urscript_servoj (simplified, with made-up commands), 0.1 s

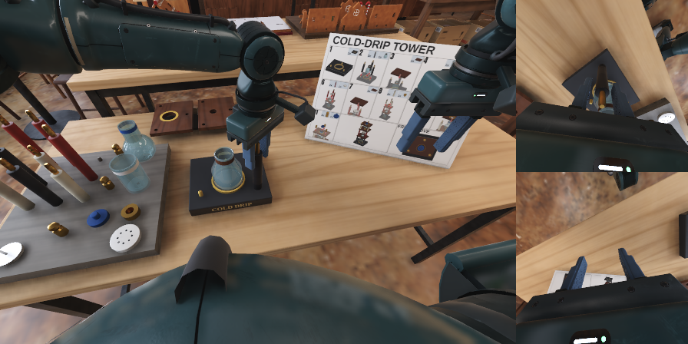R joints 109 83 -88 123 -76 107 -127, 328 -360 923, -1 0 -100, 20 98 -1, 58. L joints 109 1 -105 85 110 -78 121, 418 -73 855, 1 0 -100, -65 76 0, 36. Torso joints 249. Base. Head -11 49. Camera 106 -15 1174, 64 -12 -76, -19 -98 0
right: servoj([1.8943, 1.4557, -1.5278, 2.1474, -1.3310, 1.8628, -2.2172])
right: rq_move(120)
left: servoj([1.8946, 0.0132, -1.8258, 1.4854, 1.9142, -1.3632, 2.1084])
left: rq_move(171)
set_torso([0.249])
set_base([0.000, 0.000, 0.0000])
set_head([-0.1904, 0.8583])

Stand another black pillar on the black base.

left: servoj([1.9132, 0.0168, -1.8049, 1.4785, 1.9307, -1.3896, 2.1021])
